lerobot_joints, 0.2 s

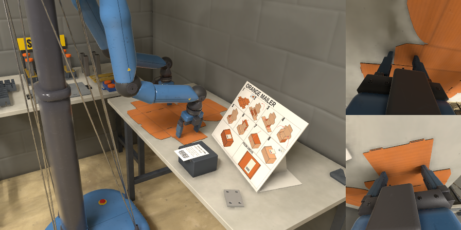R joints 7 -1 82 15 -83 80, 415 -201 18, 0 26 -96, -100 0 0, 94. L joints -6 17 60 4 -77 5, 520 155 16, 0 -7 -100, 1 -100 7, 55. Torso joints 819. Base. Camera -344 -1199 725, 50 74 -44, 84 -55 3
{"right_j1.pos": 7.5, "right_j2.pos": -1.1, "right_j3.pos": 82.1, "right_j4.pos": 15.3, "right_j5.pos": -83.4, "right_j6.pos": 80.2, "right_grip.pos": 100, "left_j1.pos": -5.9, "left_j2.pos": 17.2, "left_j3.pos": 59.5, "left_j4.pos": 3.9, "left_j5.pos": -76.5, "left_j6.pos": 5.4, "left_grip.pos": 59, "t1.pos": 818.5, "forward.pos": 0.0, "left.pos": 0.0, "turn_left.pos": 0.0}

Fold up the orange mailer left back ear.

{"right_j1.pos": 7.5, "right_j2.pos": -0.7, "right_j3.pos": 80.6, "right_j4.pos": 15.3, "right_j5.pos": -82.2, "right_j6.pos": 79.9, "right_grip.pos": 100, "left_j1.pos": -6.8, "left_j2.pos": 17.9, "left_j3.pos": 58.1, "left_j4.pos": 3.9, "left_j5.pos": -75.7, "left_j6.pos": 6.3, "left_grip.pos": 59, "t1.pos": 818.0, "forward.pos": 0.1, "left.pos": -0.1, "turn_left.pos": 0.0}
